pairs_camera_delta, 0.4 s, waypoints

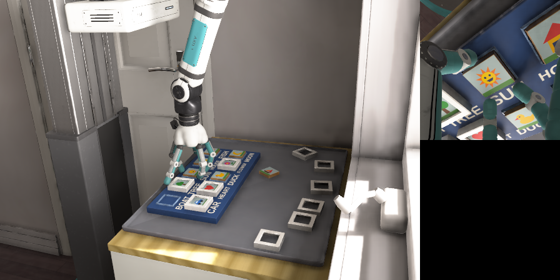R -51 89 1309, 6 93 37, 93 9 -36, 58, tips 0 -37 147, 108 -35 133, 22 30 147, -22 30 147, -105 -34 136. Camera 612, -6 -93 -37

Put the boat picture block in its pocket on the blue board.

position x=+9 y=-27 z=-10 rotation rx=+0.1 ry=+1.4 rz=+0.6 grip=+1 thumb thumb_x=+0 thumb_y=+0 thumb_z=+0 index index_x=+5 index_y=-1 index_z=-4 middle middle_x=+0 middle_y=+0 middle_z=+0 ring ring_x=+0 ring_y=+0 ring_z=-1 little little_x=-5 little_y=-1 little_z=-4
